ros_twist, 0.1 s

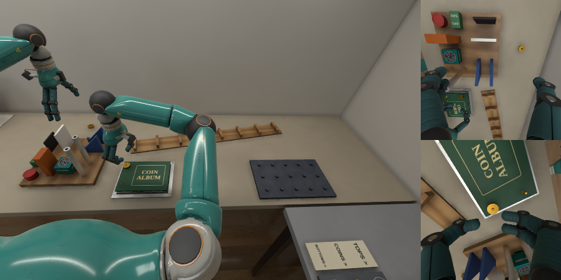R 466 36 94, 0 -1 -100, -92 40 0, 33, tips 0 -26 129, 12 24 131, -12 25 131. L 607 259 220, 0 0 -100, 100 0 0, 126, tips 0 83 140, 12 -82 142, -12 -82 142. Base. Camera -29 -242 651, 73 -7 -68, -4 -100 6

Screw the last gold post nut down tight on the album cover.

right_twist: {linear: {x: 0.000, y: 0.000, z: 0.000}, angular: {x: 0.00, y: 0.00, z: 0.00}}
right_gripper: {position: 0.033}
right_thumb: {thumb_x: 0.000, thumb_y: 0.000, thumb_z: 0.000}
right_index: {index_x: 0.000, index_y: 0.000, index_z: 0.000}
right_middle: {middle_x: 0.000, middle_y: 0.000, middle_z: 0.000}
left_twist: {linear: {x: 0.000, y: 0.000, z: 0.000}, angular: {x: 0.00, y: 0.00, z: 0.00}}
left_gripper: {position: 0.126}
left_thumb: {thumb_x: 0.000, thumb_y: 0.000, thumb_z: 0.000}
left_index: {index_x: 0.000, index_y: 0.000, index_z: 0.000}
left_middle: {middle_x: 0.000, middle_y: 0.000, middle_z: 0.000}
cmd_vel: {linear: {x: 0.037, y: 0.126}, angular: {z: -0.27}}
